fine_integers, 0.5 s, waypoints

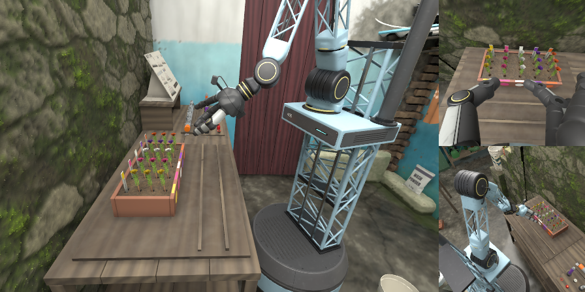R 635 64 275, 73 -21 -65, -27 -96 0, 48, tips 0 -37 176, 30 125 157, 0 35 178, -30 122 159. Camera 812 753 553, -31 -84 -44, -94 33 4
63495,6352,27519,27222,-3781,12609,4800,0,-3672,17603,3034,12461,15672,0,3458,17821,-3034,12226,15921

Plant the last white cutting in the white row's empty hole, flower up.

done
